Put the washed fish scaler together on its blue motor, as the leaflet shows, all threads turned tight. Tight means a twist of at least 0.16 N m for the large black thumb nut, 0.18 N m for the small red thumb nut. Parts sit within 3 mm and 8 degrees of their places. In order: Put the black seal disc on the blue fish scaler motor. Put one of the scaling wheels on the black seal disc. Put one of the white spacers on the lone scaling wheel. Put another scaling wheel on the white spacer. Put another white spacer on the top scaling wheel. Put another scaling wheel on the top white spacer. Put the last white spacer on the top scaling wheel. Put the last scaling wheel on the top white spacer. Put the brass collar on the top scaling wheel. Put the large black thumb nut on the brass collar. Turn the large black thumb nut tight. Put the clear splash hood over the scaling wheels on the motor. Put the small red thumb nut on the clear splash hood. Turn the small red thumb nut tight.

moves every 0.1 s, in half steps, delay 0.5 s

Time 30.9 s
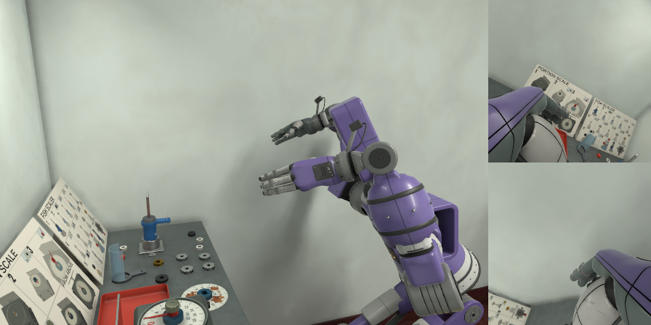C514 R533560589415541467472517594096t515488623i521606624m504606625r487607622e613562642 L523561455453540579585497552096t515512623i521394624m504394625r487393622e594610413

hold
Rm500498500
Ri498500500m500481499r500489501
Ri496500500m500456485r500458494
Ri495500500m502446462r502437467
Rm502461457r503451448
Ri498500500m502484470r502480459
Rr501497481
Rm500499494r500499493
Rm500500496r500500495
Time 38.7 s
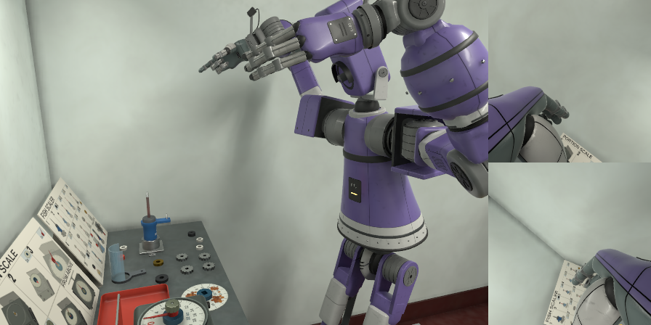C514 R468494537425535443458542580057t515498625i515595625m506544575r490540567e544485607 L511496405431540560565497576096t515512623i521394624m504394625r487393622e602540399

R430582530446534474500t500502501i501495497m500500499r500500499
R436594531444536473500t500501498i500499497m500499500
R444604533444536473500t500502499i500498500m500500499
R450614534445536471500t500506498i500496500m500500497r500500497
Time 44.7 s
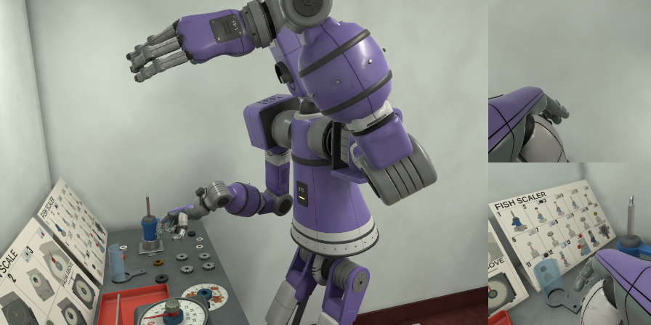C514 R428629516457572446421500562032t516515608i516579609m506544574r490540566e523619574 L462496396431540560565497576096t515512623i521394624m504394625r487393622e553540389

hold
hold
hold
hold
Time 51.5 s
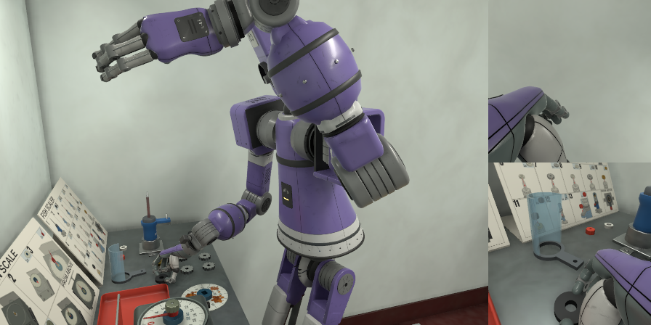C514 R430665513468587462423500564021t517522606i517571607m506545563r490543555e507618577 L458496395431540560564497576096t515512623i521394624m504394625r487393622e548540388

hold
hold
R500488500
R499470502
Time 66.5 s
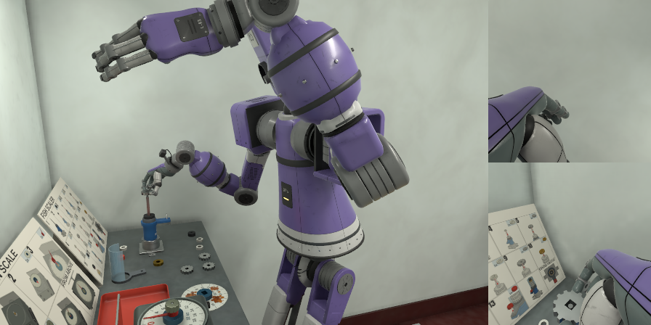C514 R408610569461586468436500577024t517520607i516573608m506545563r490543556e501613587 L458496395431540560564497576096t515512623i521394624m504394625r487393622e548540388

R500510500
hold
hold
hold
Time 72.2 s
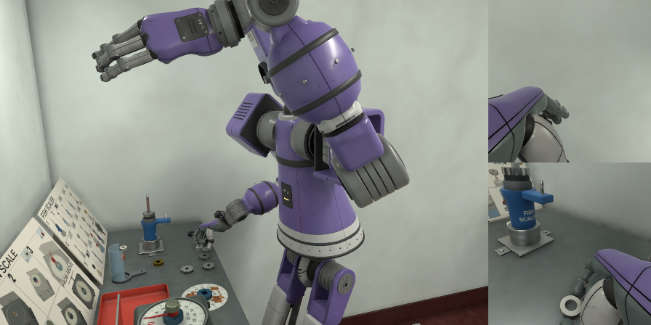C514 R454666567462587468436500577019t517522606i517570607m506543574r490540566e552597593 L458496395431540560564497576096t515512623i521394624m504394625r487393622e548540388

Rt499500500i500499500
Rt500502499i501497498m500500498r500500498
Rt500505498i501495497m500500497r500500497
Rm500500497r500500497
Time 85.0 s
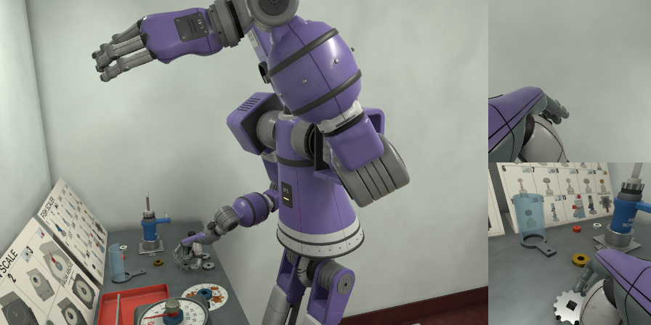C514 R444655526470587461417496556024t516520607i517573608m506545563r490543556e537613581 L458496395431540560564497576096t515512623i521394624m504394625r487393622e548540388

R450428520510532511500e434522457
R451424527507528508500e440518453
R453422533504524502500e438512459
R458418542498516499500e436504471
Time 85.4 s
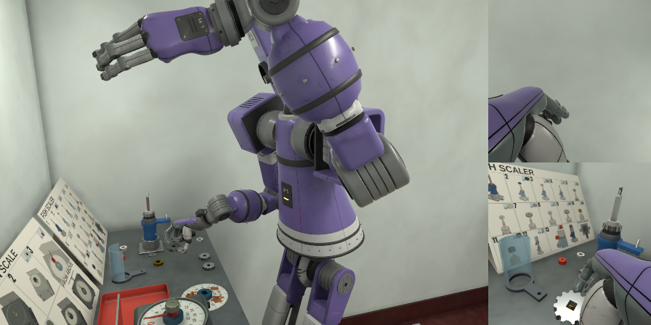C514 R435642528456586474429485569024t517520607i517573608m506545563r490543557e527618575 L458496395431540560565497576096t515512623i521394624m504394625r487393622e548540388

R463422549494510495500e436498485
R467424559489506490500e439498484
R466426566485502490500
R464440574481498489500
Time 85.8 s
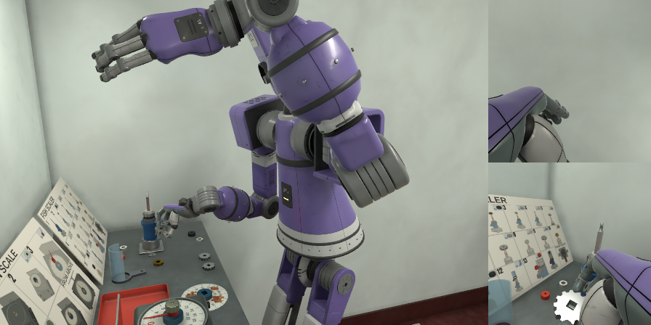C514 R424626534446584490448476582024t517520607i517573608m506545563r490543556e513621566 L458496395431540560564497576096t515512623i521394624m504394625r487393622e548540388

R461454581481498489500
R460484587486498491500
R466510584492498494500
R481522562495498497500
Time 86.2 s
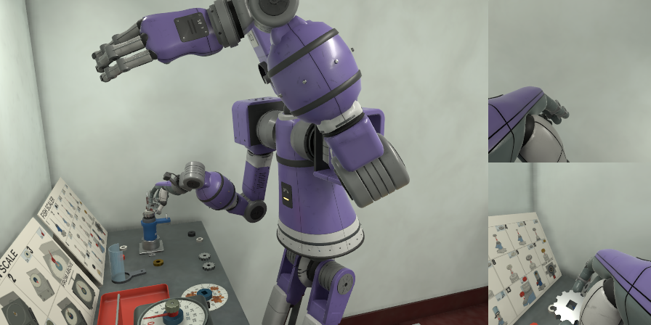C514 R417610545450586488453484587024t517520606i517573608m506545563r490543556e500621563 L458496395431540560565497576096t515512623i521394624m504394625r487393622e548540388

R495520533
R500514513
hold
hold
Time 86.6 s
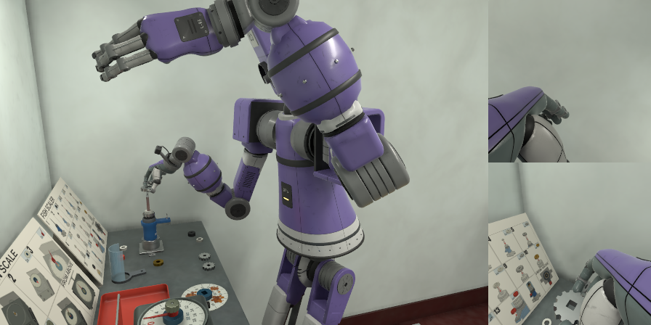C514 R408603562457587477450498587024t517520606i517573608m506545563r490543556e491618567 L458496395431540560565497576096t515512623i521394624m504394625r487393622e548540388

hold
R500502500
R500504500502500501500
R500508500
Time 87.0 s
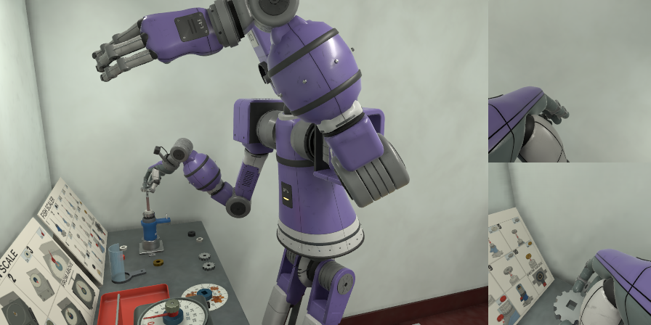C514 R407607569457587475449500586024t517520606i517573608m506545563r490543556e494618568 L458496395431540560564497576096t515512623i521394624m504394625r487393622e548540388

R500510500e512502508
R500512500
R502512501
R503512499
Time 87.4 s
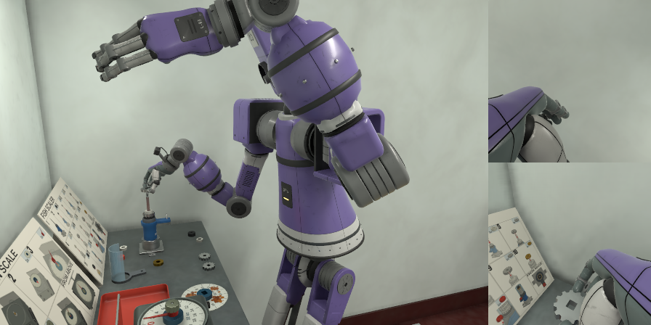C514 R407607569457587475450499586024t517520606i517573608m506545563r490543556e494618568 L458496395431540560564497576096t515512623i521394624m504394625r487393622e548540388

R500510500
R498510499
R500512500
R500512500
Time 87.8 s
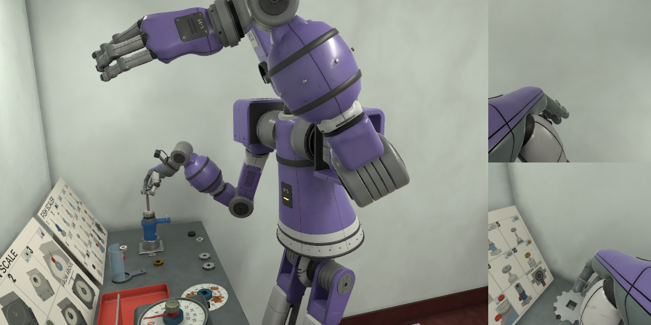C514 R407610569457587476450499586024t517520606i517573608m506545563r490543556e497619569 L458496395431540560565497576096t515512623i521394624m504394625r487393622e548540388

R500510500
R500508500
R500506500
hold
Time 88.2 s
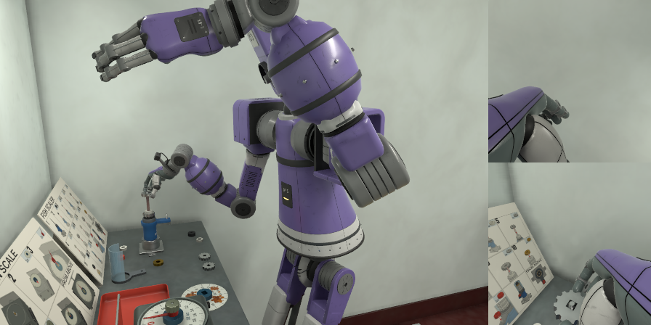C514 R407612569457587476450499586024t517520606i517573608m506545563r490543556e498619569 L458496395431540560564497576096t515512623i521394624m504394625r487393622e548540388

hold
hold
R500516500
R500534500
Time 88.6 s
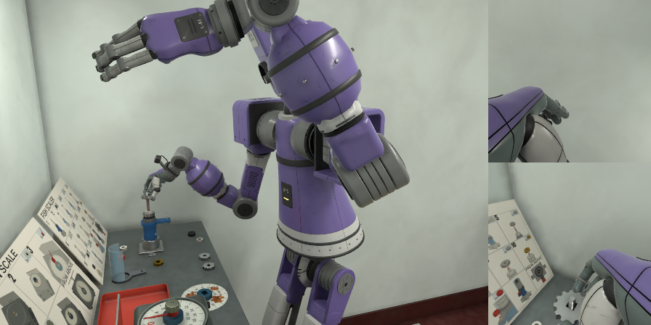C514 R407614569457587476450499586024t517520606i517573608m506545563r490543556e500619569 L458496395431540560564497576096t515512623i521394624m504394625r487393622e548540388

R503548499
R503550499e533502514
R501538498e524496525
R500522500e514496522
R500508500e507496512
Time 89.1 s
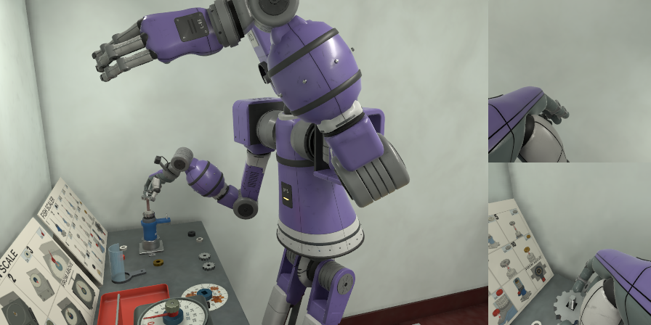C514 R407617569457587476449499586024t517520606i517573608m506545563r490543556e502620568 L458496395431540560564497576096t515512623i521394624m504394625r487393622e548540388

Re502500505
R500500500
hold
Rt500504499i501495498
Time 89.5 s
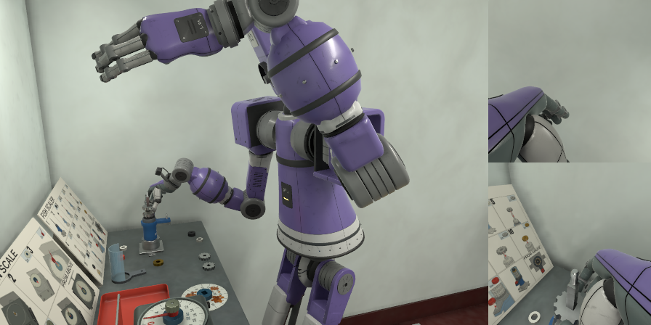C514 R407626569457587476450499586024t517520606i517573608m506545563r490543556e507620571 L458496395431540560565497576096t515512623i521394624m504394625r487393622e548540388

Rt500502500i500498500
Rt500499500i500501500
Rt500498500i500501500
R502498501t499498500i500502500
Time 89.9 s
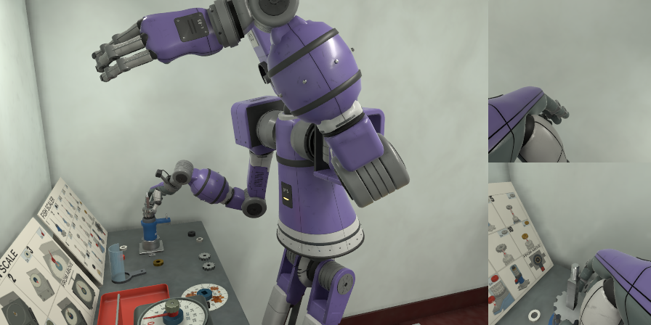C514 R407626569457587476450499586024t517520606i517573608m506545563r490543556e507620572 L458496395431540560564497576096t515512623i521394624m504394625r487393622e548540388

R511498505t498498500i500502500
R525498512t499496502i499505501m500499502r500499502
R553502523500506500500i499504501m500499506r500499505e554498513
R577510533500512500500t500498501m500498507r500497506e579486538
R588524534500516500500m500499507r500498506e595472552
R588536529498520499500m500500505r500499505e597466547
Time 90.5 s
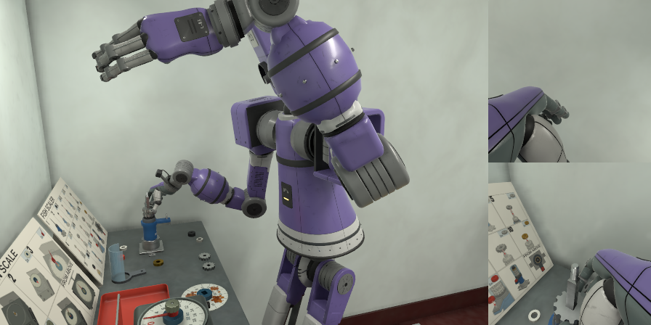C514 R408626569457587476449499586027t517518607i516575608m506545563r490543556e508620572 L458496395431540560564497576096t515512623i521394624m504394625r487393622e548540388

R588546525498522499500m500501504e593458543
R583552522501522498500r500500502e581454544
R579560520501522498500e568450544
R571564519498522499500e556456531
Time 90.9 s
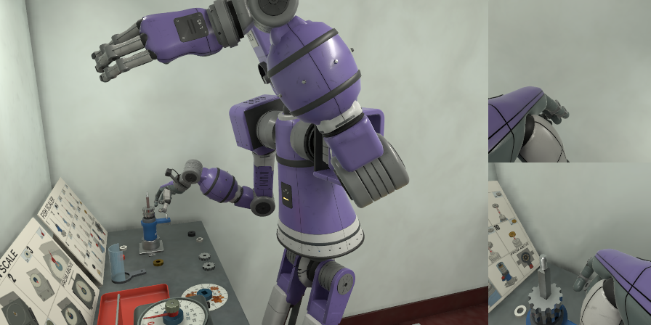C514 R420627574455587478455499589032t516514608i516580609m506543569r490540561e523617579 L458496395431540560565497576096t515512623i521394624m504394625r487393622e548540388

R564574515498520499500e542466518
R554578513500516500500e529474514
R536568508e515484510
R518550504e502494505
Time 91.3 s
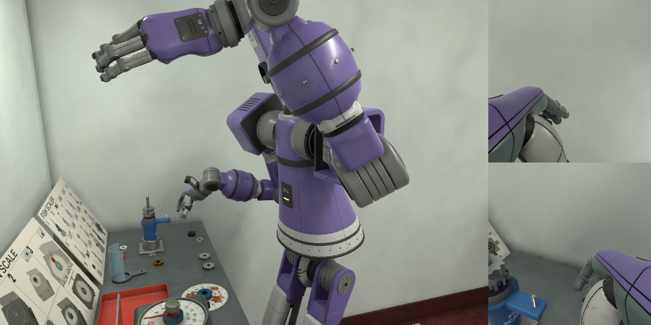C514 R438638580453587486469499595032t516514608i516580609m506544574r490540566e541607588 L458496395431540560565497576096t515512623i521394624m504394625r487393622e548540388

R506526501e493498505
hold
hold
hold
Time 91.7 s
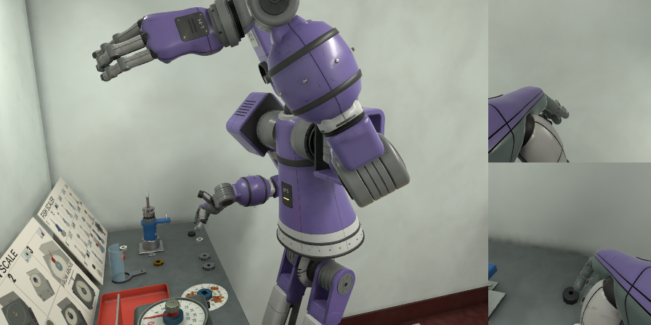C514 R451653583451587491482500598032t516514608i516580609m506544574r490540566e548601591 L458496395431540560565497576096t515512623i521394624m504394625r487393622e548540388

R499516502498502499500t500502499i500497499
R499532502t500503500
R500536500500500500500t500502499
R501528498t500501500i500499500
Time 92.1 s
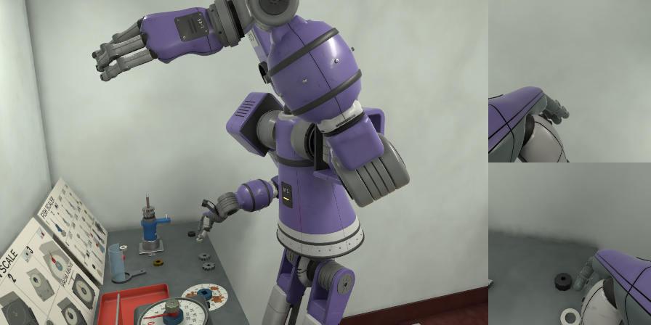C514 R452658584451587491482500598032t516514608i516580609m506544574r490540566e548601592 L458496395431540560565497576096t515512623i521394624m504394625r487393622e549540388

R500518500t500500499
R500510500
R500504500
Ri500501500
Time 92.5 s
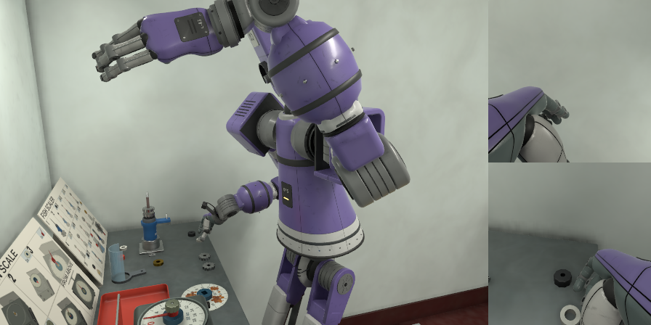C514 R452662584451587491483500599029t516516608i516577608m506544574r490540566e547602591 L458496395431540560564497576096t515512623i521394624m504394625r487393622e548540388

hold
hold
Rt500505500i500495500
hold
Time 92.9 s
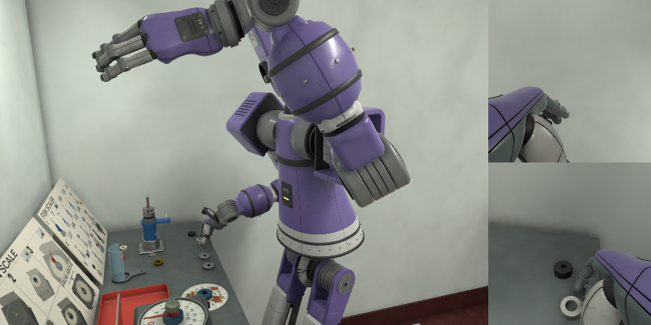C514 R452666584451587491483500598028t516517607i516577608m506544574r490540566e547603590 L458496395431540560564497576096t515512623i521394624m504394625r487393622e549540388

Ri501495500
Rt500503500i500495500
Ri500495500
Ri500495500
Rt500503500i500495500
Rt500504500i500495500
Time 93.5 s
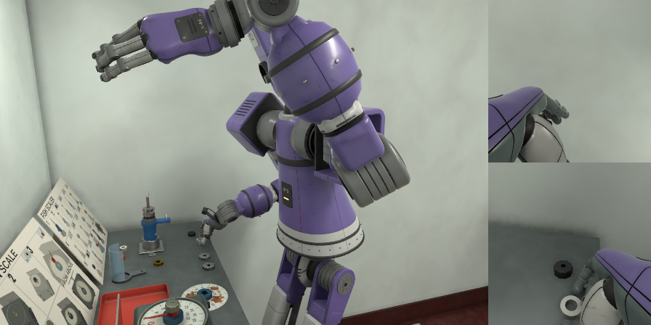C514 R452666584451587491483500598022t516521606i517572607m506544574r490540566e547603590 L458496395431540560564497576096t515512623i521394624m504394625r487393622e548540388

Rt500504500i500495500
Rt500504500i500495500
Rt500500499i500499499
Rt500503499i501497498m500500498r500500498
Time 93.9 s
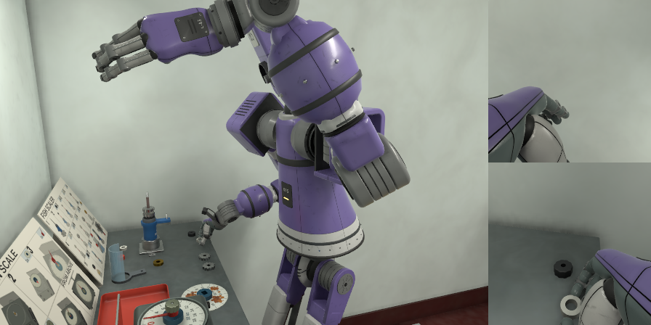C514 R452666584451587491483500598016t517523606i517566608m506544574r490540566e547603590 L458496395431540560564497576096t515512623i521394624m504394625r487393622e548540388

Rt500504498i501496497m500500497r500500497
Rt500502499i501497499m500500497r500500497
Rt499500499i500497499m500500497r500500497
Rm500500497r500500497
Rm500500497r500501498
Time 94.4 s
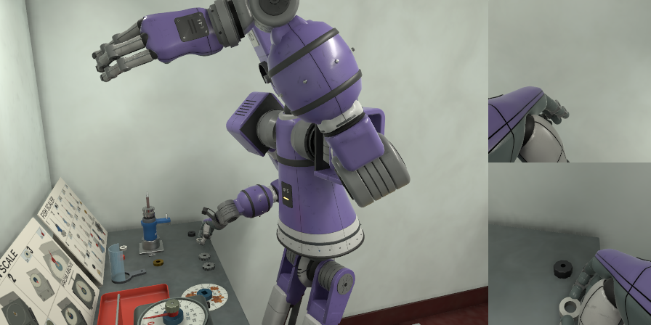C514 R452666584452587491483500598012t518527606i518563608m506544573r490540565e547603590 L458496395431540560564497576096t515512623i521394624m504394625r487393622e548540388

hold
hold
R503494488e500500500
R506482474e503502495
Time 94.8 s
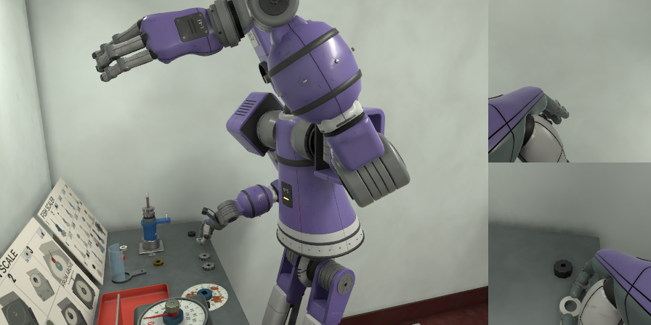C514 R452666584451587491483500598012t517527606i518563608m506544569r490540561e547603590 L458496395431540560564497576096t515512623i521394624m504394625r487393622e548540388

R505460449504500502500e495506496
R502442428506500505500e485514490
R491432418511500510500t500501500r500501499e475528474
R478430416513502511500t500502500m500500499e456538476
R468430420512502512500i501496498m500501498r500501498e441544467
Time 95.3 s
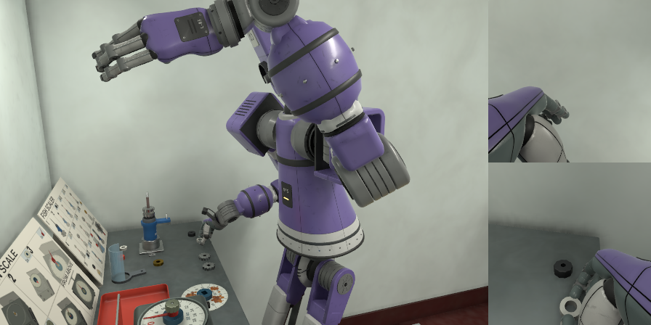C514 R453665582452587491483500598012t517526606i518563608m506544567r490541560e548603589 L458496395431540560564497576096t515512623i521394624m504394625r487393622e548540388

R459432425512500512500t500503499m500500497r500501498e439546452
R453434428512496512500t500503498i501495497m500500497r500501498
R446432432510494511500t500504498i501494497m500501498r500501498
R441432438507494508500t500503498
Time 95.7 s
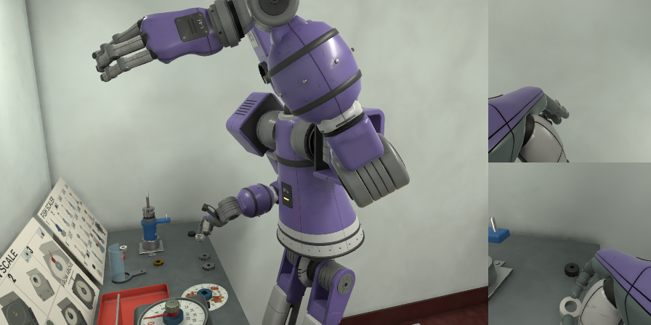C514 R452652567447585497483494598012t517527606i518563608m506544567r490542560e542608585 L458496395431540560564497576096t515512623i521394624m504394625r487393622e548540388

R433430445505492504500t500502499m500501499e416526448
R429430454500488500500t499500499i500496499e409518458
R428428465497484496500t499499499m500499501r500499501e408508465
R425424481495482493500i501497499m500499502r500499502e409502467
